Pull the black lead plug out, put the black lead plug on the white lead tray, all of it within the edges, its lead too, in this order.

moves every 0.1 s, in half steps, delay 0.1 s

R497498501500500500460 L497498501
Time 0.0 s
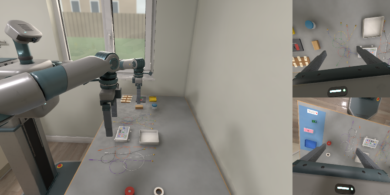C525 R466593384500600500494500600126e408539323 L488620506500600500506500400128e432570568

R498500505500502500460
R497502512500506500460 L497498503e500494500
R495508526500516500460e509498509 L498498505e498484504
R493514541500526500460 L496498509e498482505
R491524559500540500467 L494498513e494484508
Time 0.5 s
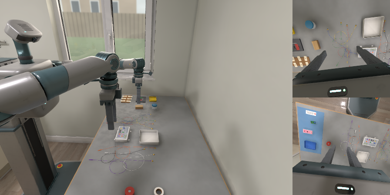C525 R466595387500600500502500600030e410539324 L488620507500600500506500400128e432568568

R490530579500552500500 L493498515
R490540594500564500500 L494500519
R489544607500572500500e556488561 L493496521
R485552614500578500500e560486567 L492498523
R485554616500580500500e561486574 L492498523
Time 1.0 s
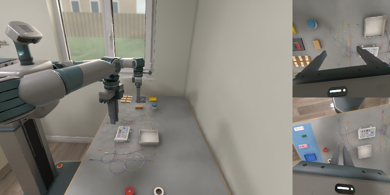C525 R464603406500600500544501590015e419537334 L487620510500600500506500400128e430566572

R485558616501582498500e560494580 L493500521
R485558614501582498500e559498584 L493498521
R484562613501582498500e557502587 L493498521
R484562612503582499500e555504591 L492498523
R485566610503582499500e554508595 L493498521
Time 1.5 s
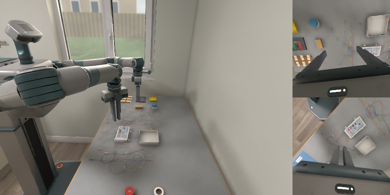C525 R461617431500600499589500546015e430535352 L486620515500600500506500400128e428567575

R487570606503582499500 L491498520
R487574602500580500500 L491498520
R489578596501578498500 L493498521
R488578585501574498500 L494498519
R491576568503568499500 L493498516
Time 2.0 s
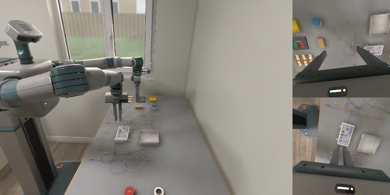C525 R459633451500600499600500492015e440539371 L485620519500600500506500400128e426567578

R493570549503558499500e525532557 L494496513
R494562532503546499500 L493496510
R495548520501534498500 L495496506
R496534509501524498500 L496498505
R497518503
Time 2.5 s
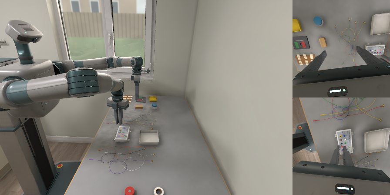C525 R459643457500600499594500466015e444544380 L485620521500600500506500400128e425567580

R498508499
R498502499500502500500
hold
hold
hold
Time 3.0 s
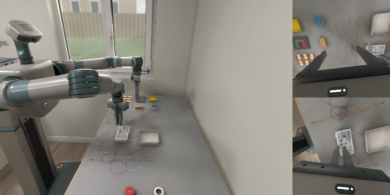C525 R459645457500600499593500463015e444545380 L485620521500600500506500400128e425567580

hold
L496496498
R497496497 L495496498
hold
L496496498
R496498498
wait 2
R498500499
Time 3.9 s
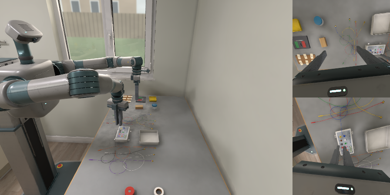C525 R458644457500600499593500463015e444544380 L484620521500600500506500400128e425567580

R498510499
R499524497
R499542497
R501552498502500501500
R500552500
R500546500
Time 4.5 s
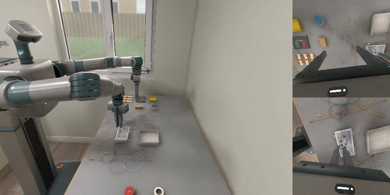C525 R459651457500600500593500463015e445550381 L484620521500600500506500400128e425567580

R500534500
R498522499501502498500
R498512499
hold
hold
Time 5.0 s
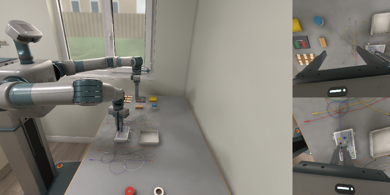C525 R459657457500600500593500462015e446553381 L484620521500600500506500400128e425567580

hold
hold
R499498497500500500485
hold
hold
hold
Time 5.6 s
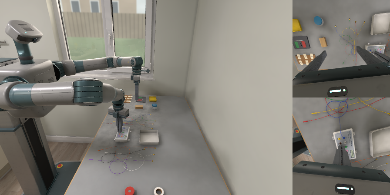C525 R459658457500600500593500462002e446553381 L484620521500600500506500400128e425567580

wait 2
R496494500500498500500
R496488500
R496478500
R496468500e496480498
R496454498
R497444497
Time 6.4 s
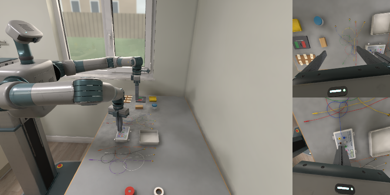C525 R459653457500600500593500463002e445550381 L484620521500600500506500400128e425567580

R499430488505504498500
R501414483511506496500 L499498497
R502396472519512493500
R502382461524516491500e453446400
R505374456527518488500e441444388
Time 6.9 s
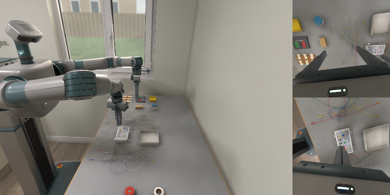C525 R459638454503600507591500459002e440541369 L484620521500600500506500400128e425567580

R508370453528520486500
R515368452529520485500
R524364452531522481500
R539362448531522479500
R549360445532524477500e422484401
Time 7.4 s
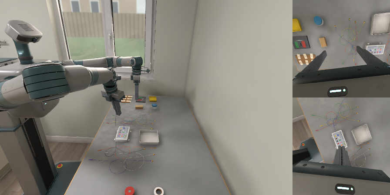C525 R464609444518594528583500445002e425532345 L484620521500600500506500400128e425567580

R562358445533524475500e425488413
R570354448534526474500e431492425
R574354452532526473500e440494440
R575352460531526470500e451494454
R577352467529526469500e461490469
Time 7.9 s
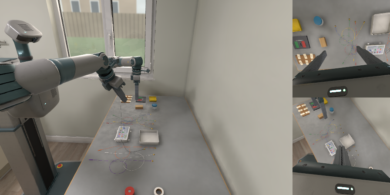C525 R478580433540581543572500431002e411530330 L484620521500600500506500400128e425567580

R580352473527524469500e473486483
R583352476525524470500e483482494
R586352480525524470500e490480502
R580350484524524467500e494476508
R569352489524524467500e494474513
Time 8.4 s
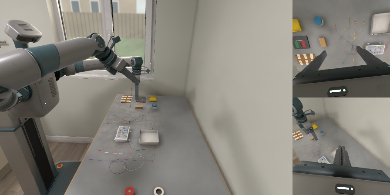C525 R495550428563562547560500420002e406526328 L484620521500600500506500400128e425567580

R552352493522524466500
R537358497519524467500 L497498501
R525362498517522468500
R519372502515520472500e497466521
R519382511512518473500e503464528
